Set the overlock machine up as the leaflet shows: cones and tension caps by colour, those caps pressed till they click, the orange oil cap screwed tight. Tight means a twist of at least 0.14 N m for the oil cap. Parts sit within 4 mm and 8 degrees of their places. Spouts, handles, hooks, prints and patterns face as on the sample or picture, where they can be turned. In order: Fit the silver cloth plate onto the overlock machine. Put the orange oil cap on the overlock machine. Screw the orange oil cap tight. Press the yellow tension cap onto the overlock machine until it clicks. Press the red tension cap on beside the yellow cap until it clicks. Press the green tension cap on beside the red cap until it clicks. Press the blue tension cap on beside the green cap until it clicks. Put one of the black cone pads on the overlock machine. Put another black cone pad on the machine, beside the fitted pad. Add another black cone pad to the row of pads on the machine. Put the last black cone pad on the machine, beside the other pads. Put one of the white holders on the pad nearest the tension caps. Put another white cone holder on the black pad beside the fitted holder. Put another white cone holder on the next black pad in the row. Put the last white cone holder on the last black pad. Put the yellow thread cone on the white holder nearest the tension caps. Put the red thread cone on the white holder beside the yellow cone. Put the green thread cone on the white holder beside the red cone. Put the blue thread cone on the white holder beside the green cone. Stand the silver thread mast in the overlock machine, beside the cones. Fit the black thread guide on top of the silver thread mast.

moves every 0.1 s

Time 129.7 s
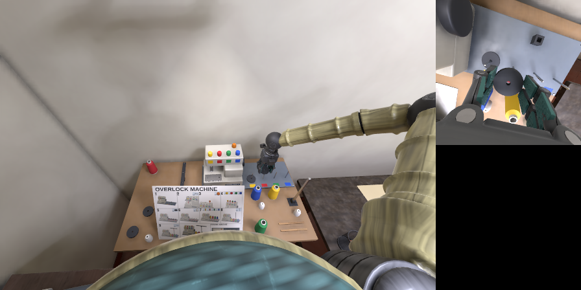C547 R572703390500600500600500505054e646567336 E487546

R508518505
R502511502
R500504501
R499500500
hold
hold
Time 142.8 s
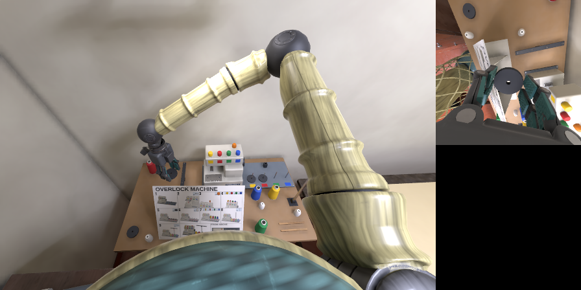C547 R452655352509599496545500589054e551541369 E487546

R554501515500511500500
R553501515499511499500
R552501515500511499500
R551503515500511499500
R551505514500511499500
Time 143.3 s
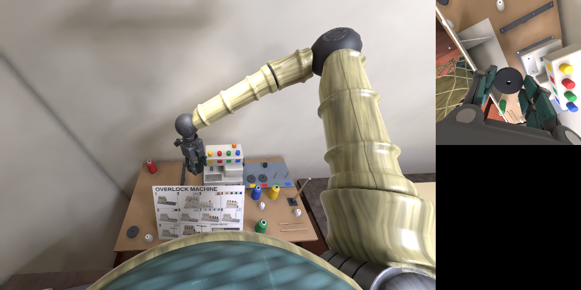C547 R481656361508599493563500578054e581540366 E487546

R552507515500511499500
R552508515500511500500
R551509514500511500500
R551509514500511499500
R551509515500511499500
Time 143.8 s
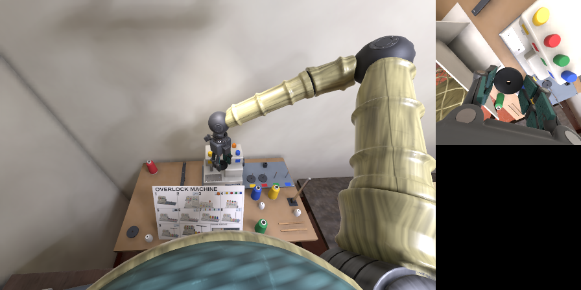C547 R510661369506599492578501562054e608543358 E487546

R551508515500511499500
R551508514500511499500
R551510514500510500500
R550513514501510500500
R549516514501511499500
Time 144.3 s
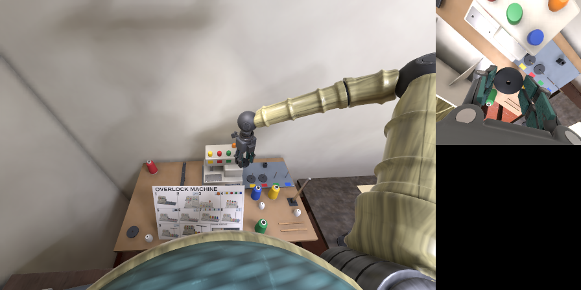C547 R538667377504599491589501545054e632548345 E487546

R546521513500510499500
R544526513500509499500
R543530513500509499500
R543531512500509500500
R541530512501509500500
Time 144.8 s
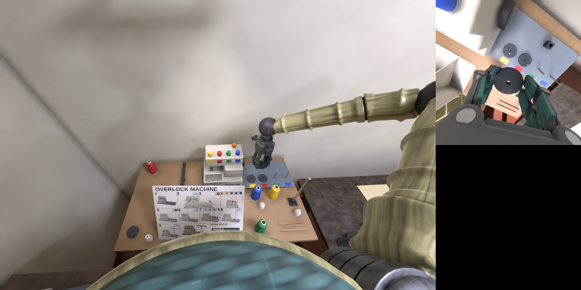C547 R563682384502599489596501528054e645557336 E487546

R542531512501509499500
R542531512501509499500
R542530511501509500500
R539528511501508500500
R534526510500507500500
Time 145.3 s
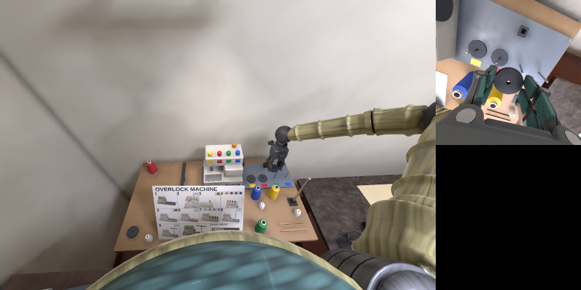C547 R586699391501599489599501511054e652566331 E487546

R523523507500505499500
R512519504501503499500e500510501
R504511501
R501504499
hold
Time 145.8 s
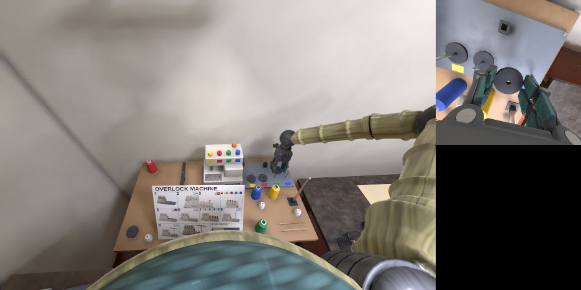C547 R593707393501599490600500506054e652569331 E487546

hold
R499500500
hold
hold
hold
R499499499
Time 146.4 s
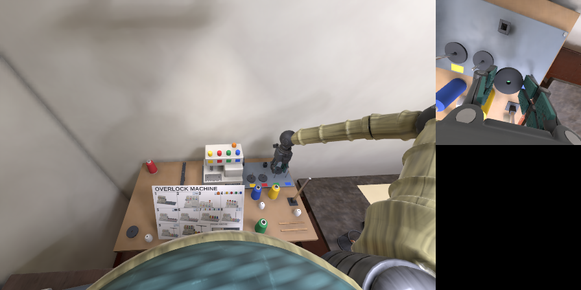C547 R593707393501599490600500506054e652570331 E487546

R498499499
R499499499
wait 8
R499499499
R499500498
R499503498
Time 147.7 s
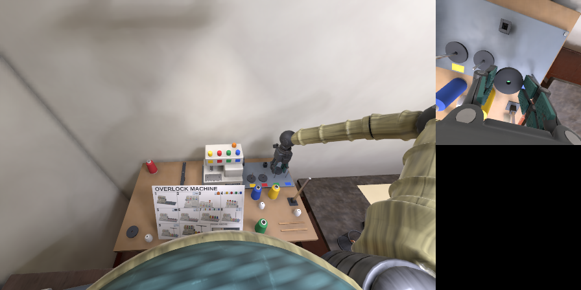C547 R593707393501599490600500506054e652569331 E487546

R499506499
R500508500
R500511500
R499519500
R499526500
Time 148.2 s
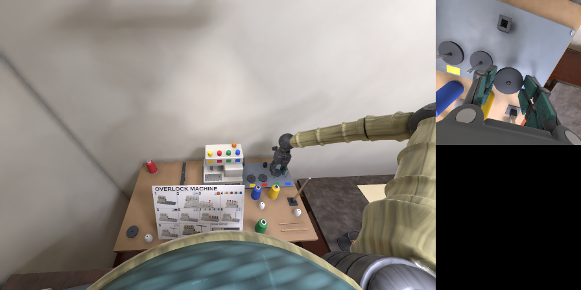C547 R593713393501599490600500506054e649572334 E487546

R499529500
R499527500
R500520500
R500511500500500500510
R499504499
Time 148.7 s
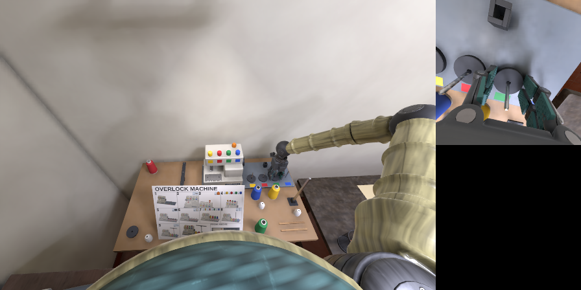C547 R593726392501599489600500506057e645578339 E487546

hold
hold
hold
hold
R499488500
R498475499
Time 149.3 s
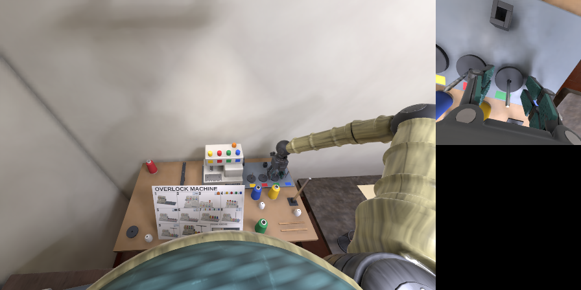C547 R593723392501599489600500506064e645577338 E487546

R493464494501500500500
R486458488
R480455484
R476455481500500500503
R473457479
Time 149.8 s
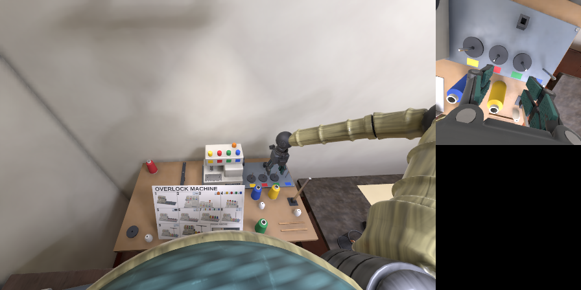C547 R584700385500600491600500506067e653566330 E487546

R470459477e508487489
R467461476500500500500e504489493
R465463476e500487497
R466464476e498487499
R465464476500500500504e495486502
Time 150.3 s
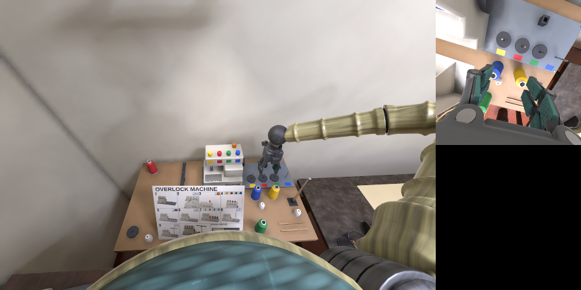C547 R566680372501600492600500506067e655560326 E487546

R464464476e493485504
R463465476500500500505
R462468476
R460471476
R457476475
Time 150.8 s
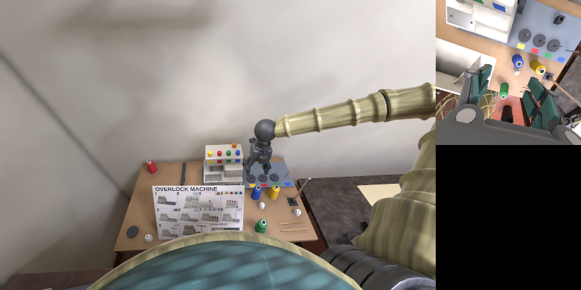C547 R545662359501600493600500506072e648550331 E487546

R454481475500500500504
R452488475e464485529
R450494475500500501500
R450498475
R449499476500500501504
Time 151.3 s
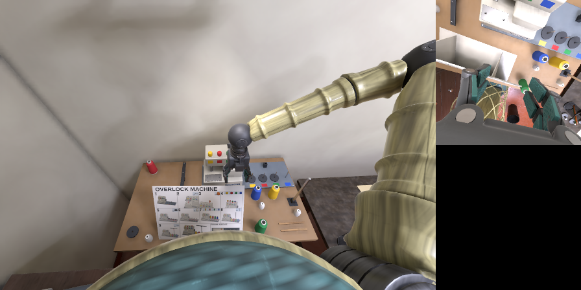C547 R519657345501600494600499506079e626541347 E487546

R448499477
R448500477501500501500e444497529
R448500479
R449501480
R448501481
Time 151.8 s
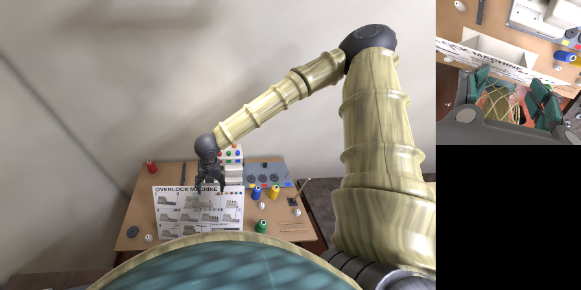C547 R492657333501600495600499506080e593537362 E487546

R446501481
R445502483501500501500
R446503483e439505510
R447505484e442509508
R448507486e443510505
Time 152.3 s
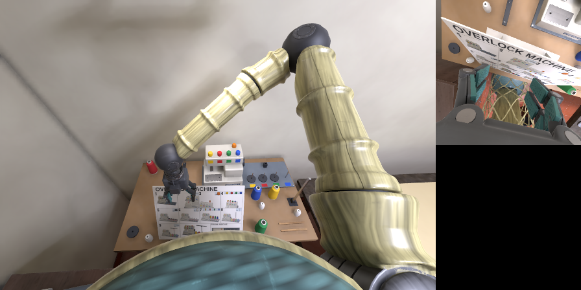C547 R463659324501600496600499506080e559538368 E487546

R447511487e441512502
R447514488501500501500e443514500
R447515489e445517498
R448517490e447519496
R449520491e450522495
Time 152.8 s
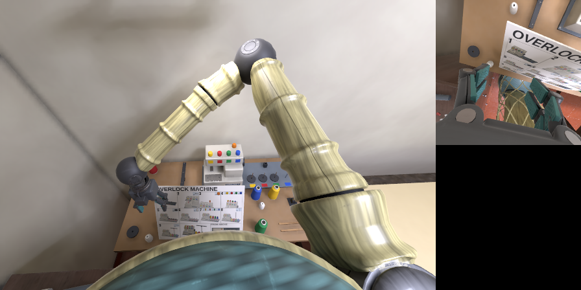C547 R434667317501600497600499506080e527546367 E487546

R450522492501500501500e452523493
R452526493
R455530494
R460536495501500501500
R465542496
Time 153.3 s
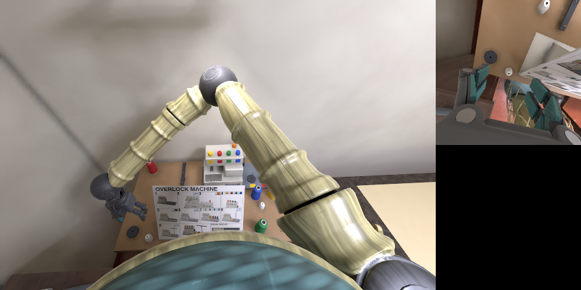C547 R410683313501600498600499506080e502560362 E487546

R470546498
R474549499501500501500
R477550499502500501500
R479551500
R480548500
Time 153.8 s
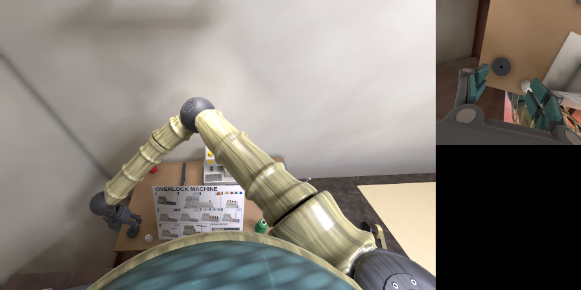C547 R396710312501600499600499506080e486581355 E487546

R482543500e489543490
R488535501e500546495
R495525502e507540499
R499515502e509527501
R500507501e507517501
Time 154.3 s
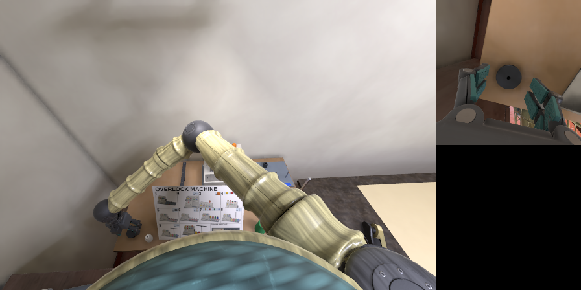C547 R391724312500600499600500506080e485602352 E487546

R500502500e505509501
hold
hold
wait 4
R501501501
hold
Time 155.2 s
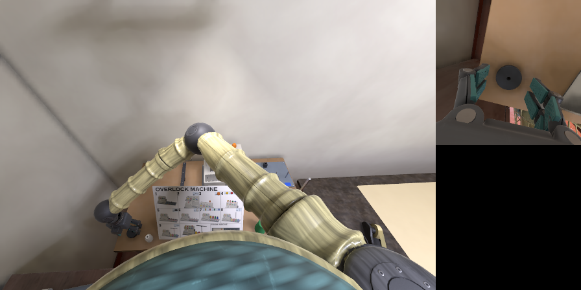C547 R392725312500600500600500506080e486605353 E487546

hold
hold
R501505500
R501510500
R501513500501501500500
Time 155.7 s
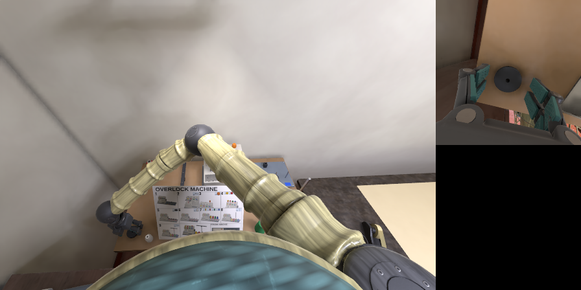C547 R392728312500600500600500506080e486606352 E487546

R501512500
R500508499
hold
hold
R500500500500500500464
hold
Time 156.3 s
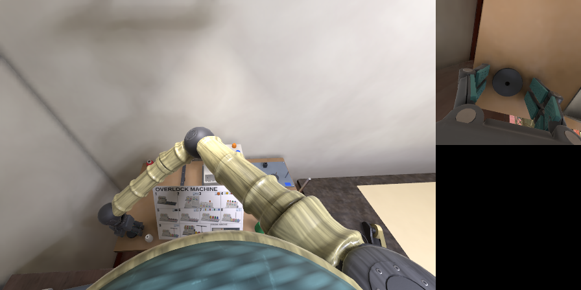C547 R392731312500600500600500505080e486609351 E487546

hold
hold
hold
hold
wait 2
R500490500
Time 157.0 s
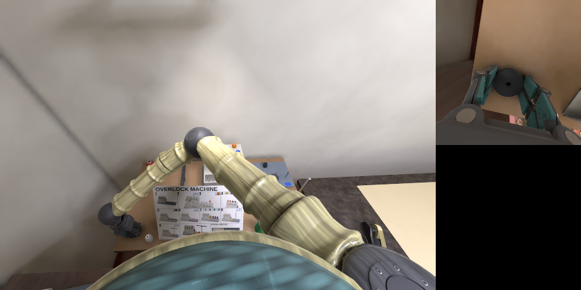C547 R392731312500600500600500505055e486609351 E487546

R501479500
R507467502
R513459505
R516453506
R517450505
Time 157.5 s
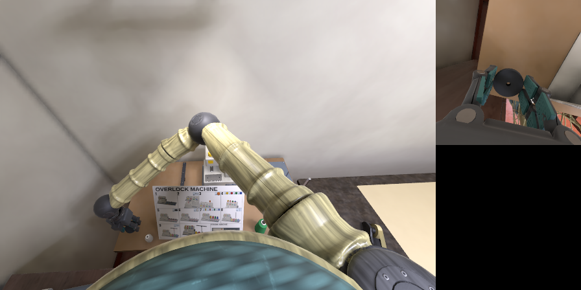C547 R397712314500600501600500505055e491595358 E487546

R518449506
R518449507
R519450507
R520450507
R521451507
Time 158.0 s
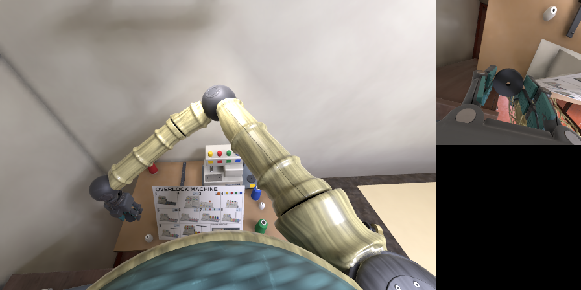C547 R407684317499600501600500505055e504574365 E487546

R524452508e532471510
R528454511e537473510
R533459512e541472509
R539467515e545474508
R544475516
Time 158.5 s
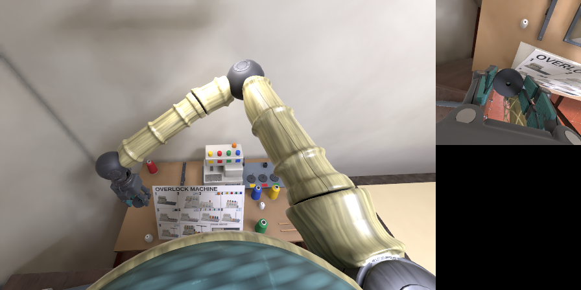C547 R424661323499600501600501505055e525558370 E487546

R547484518
R550491519
R552497519
R552499519
R551500519e558499500
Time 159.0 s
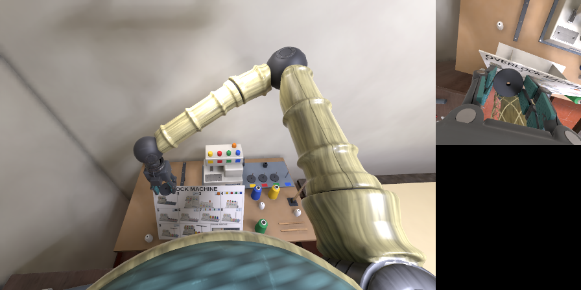C547 R451656334499600500600501505055e555551372 E487546

R551500518
R551501518
R551500519
R551499519e558499487
R551500518e558503485
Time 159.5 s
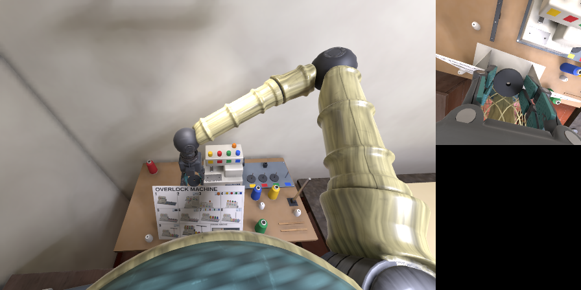C547 R479656344499600500600501505055e587551368 E487546

R551501518
R551501519
R550501519
R550502518e553507474
R550506518
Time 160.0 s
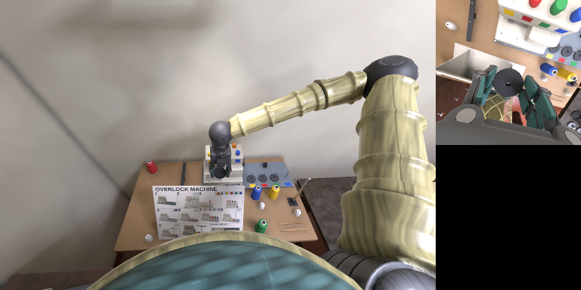C547 R507657354500600500600500505055e619553355 E487546

R550509519
R549513519
R547517518
R546520516e536517473
R546522516e533519473
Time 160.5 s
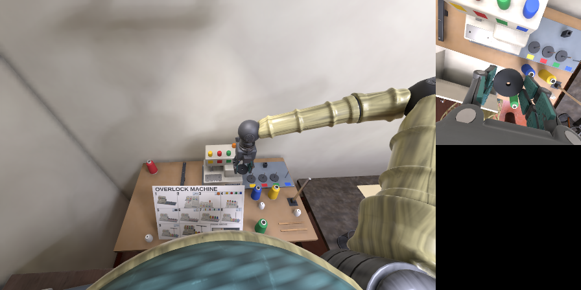C547 R534665364500600500600500505055e642561340 E487546

R545523517e529516474
R545522517e527513474
R545522517e525515474
R546523516
R545523516
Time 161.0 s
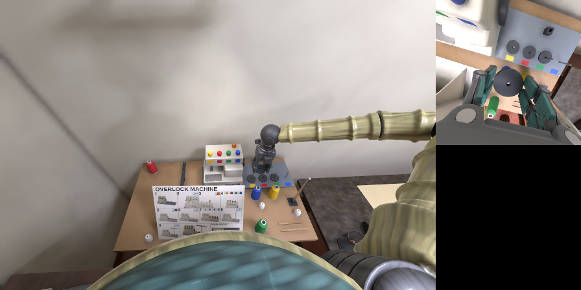C547 R560678374500600500600500505055e657569325 E487546

R545522517
R545522517
R545522517
R545523516
R545523516
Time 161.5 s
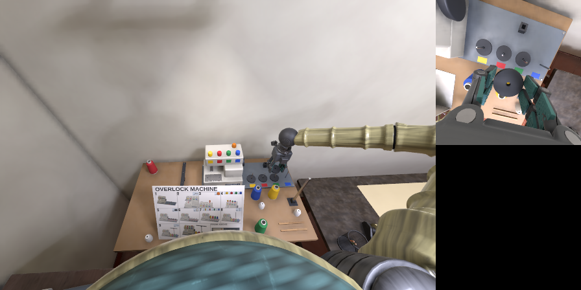C547 R585691383500600500600500505055e664574315 E487546

R545523516
R544523516
R541521515e505509493
R537519514
R526517509
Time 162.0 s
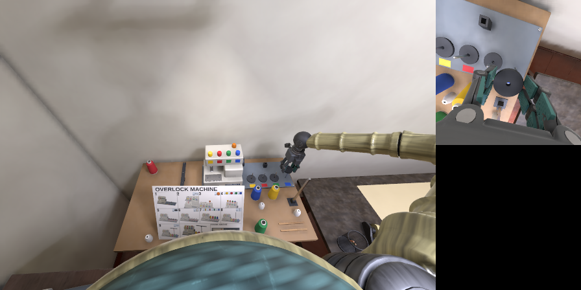C547 R608704392500600500600500505055e667578311 E487546

R513515505
R504509502
R499504500
hold
hold
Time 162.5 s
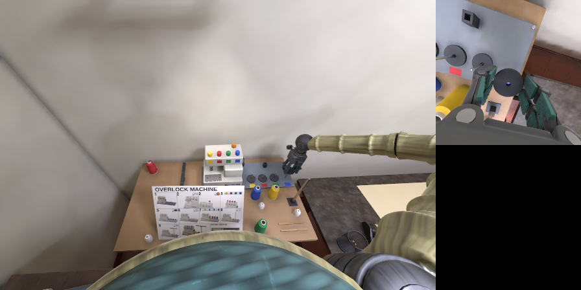C547 R612709393500600500600500505055e666579313 E487546

R499499500
hold
hold
hold
hold
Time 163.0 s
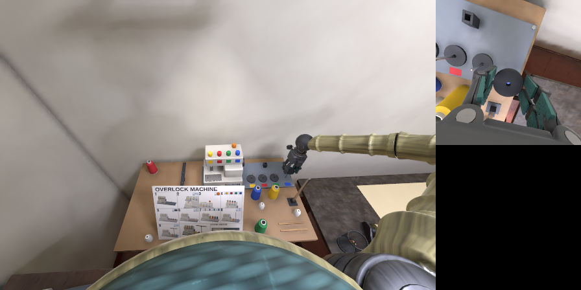C547 R612709393500600500600500505055e666579313 E487546

hold
hold
hold
R498500500
R498503500
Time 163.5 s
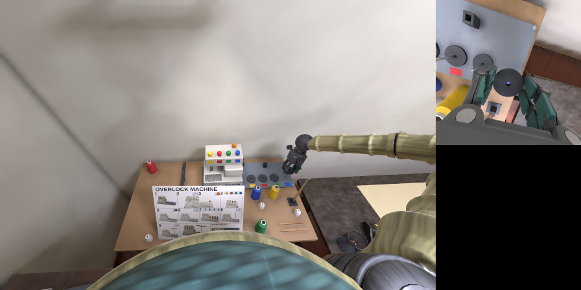C547 R612709393500600500600500505055e666579313 E487546

R499506500
R499509500
R499511500
R499519500
R499526499
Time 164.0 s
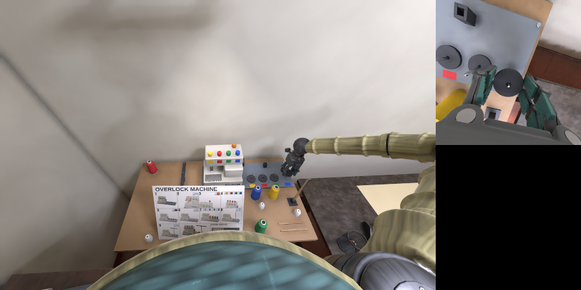C547 R612717394500600500600500505055e663581317 E487546

R499529500
R499527500
R500520499
R499512499500500500510
R499504499500500500508
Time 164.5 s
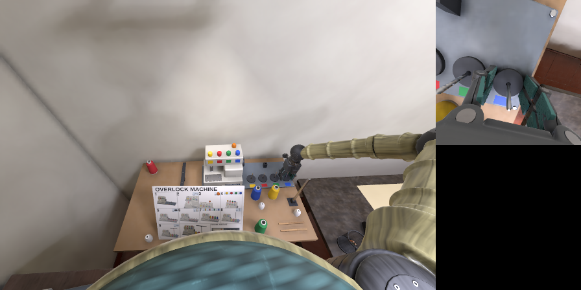C547 R612728393500600500600500505062e658584323 E487546

R500500500
hold
hold
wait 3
R499498499
hold
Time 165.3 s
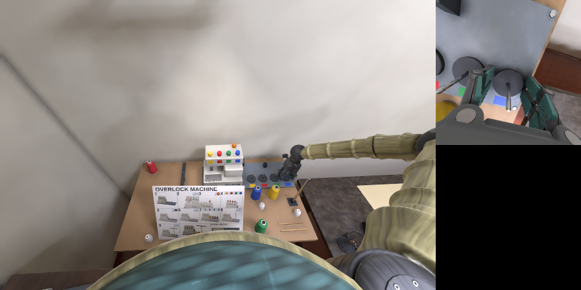C547 R612728393500600500600500505063e659584323 E487546

hold
hold
R499488499
R499475498
R499463492
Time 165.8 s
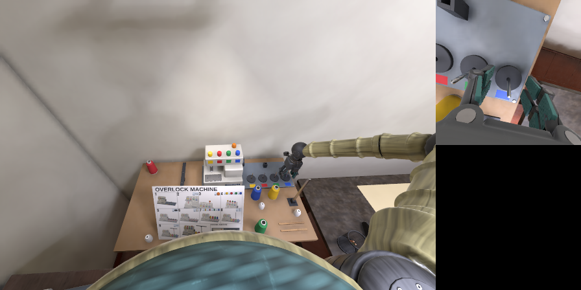C547 R612721392500600500600500505064e661582320 E487546

R499455485500500500497e523492465
R500450481
R500449480500499500497
R500449480
R500449478499500500500
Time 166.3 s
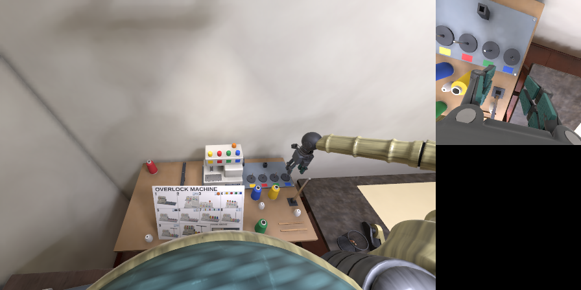C547 R612693382500600501600500506060e674579298 E487546

R499450476
R499451474499500500496
R499452472
R499455469
R500463462
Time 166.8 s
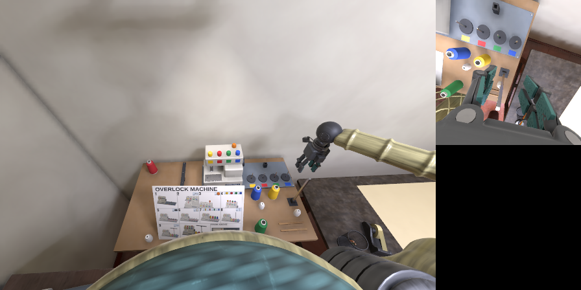C547 R612667367500600501600500505056e682587274 E487546

R500473455
R500493451e504520454
R499513452e503514456
R499532461e501510467
R499544473
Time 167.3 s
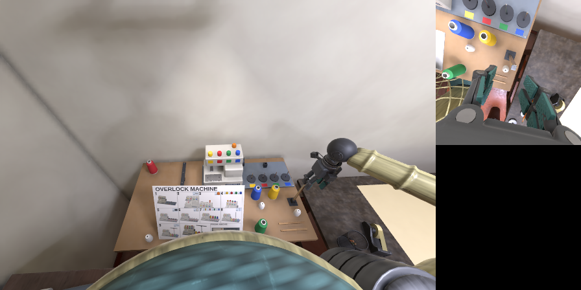C547 R612672344500600501600500505056e684597250 E487546

R500552482
R500553488
R500553490
R499552491
R499549492
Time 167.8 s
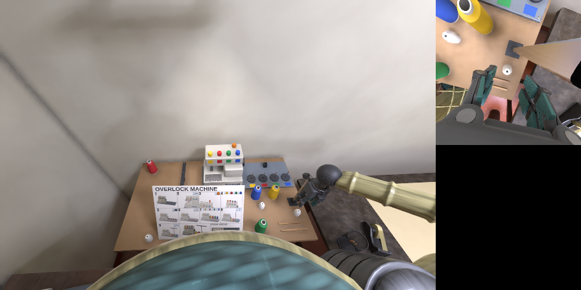C547 R612702338500600500600500505056e684595254 E487546

R499544494
R499535496
R499524497
R500513498
R500505499
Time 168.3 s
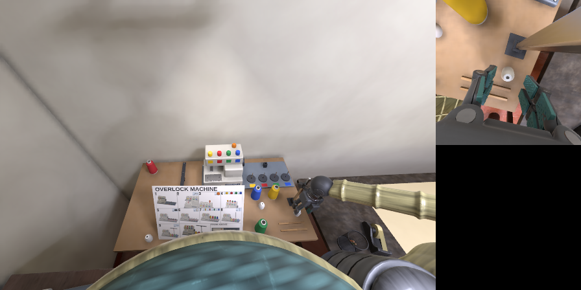C547 R612716336500600500600500505056e683591266 E487546

hold
hold
hold
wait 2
R498506501
R498513501
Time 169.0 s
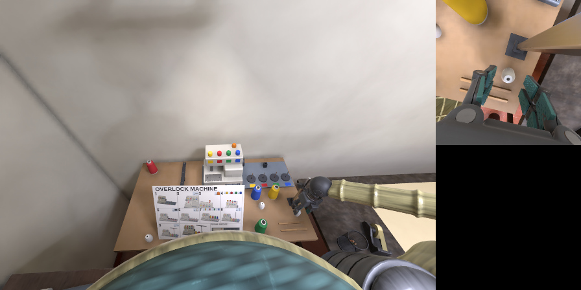C547 R612718336500600500600500506056e683590268 E487546

R499518501
R500521500
R499519500
R499515500
R499509499
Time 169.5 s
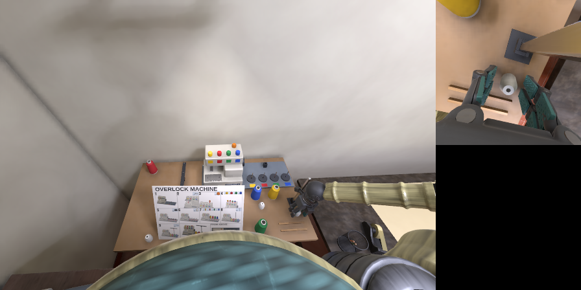C547 R611728336500600500600500506056e679587282 E487546

R500503499
R500500500
R500500500500500500462
hold
hold
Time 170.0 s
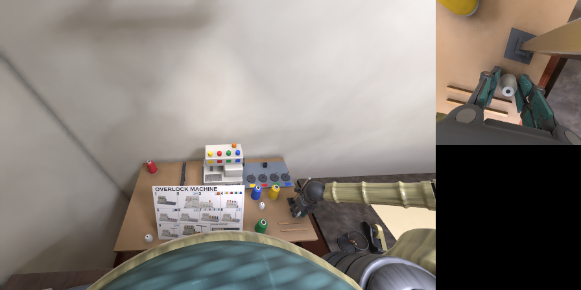C547 R612729336500600500600500505030e679586284 E487546

R499499500
hold
hold
R499498500
R499490500
R499479499
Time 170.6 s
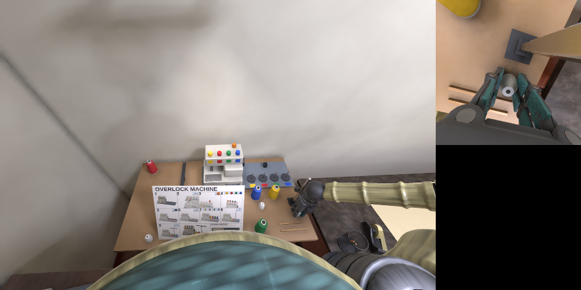C547 R611727336500600500600500506029e680587281 E487546

R496467499
R492458499
R489451500
R488448500
R487447501
